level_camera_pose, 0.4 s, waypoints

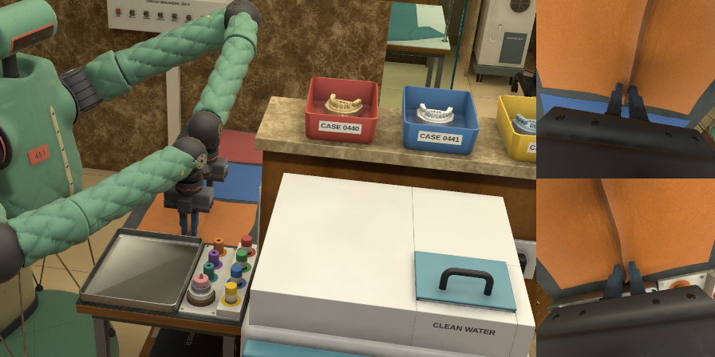R -153 985 1477, 0 100 0, 98 0 -17, 13. L -126 985 1629, 0 100 0, -99 0 17, 12. Base. Camera 998, 2 49 87, 100 -4 0
R462746619500600500598500483013 L468746657500600500401500517012 B500500500

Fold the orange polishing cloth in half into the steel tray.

R462747619500600500598500483006 L468747657500600500401500517005
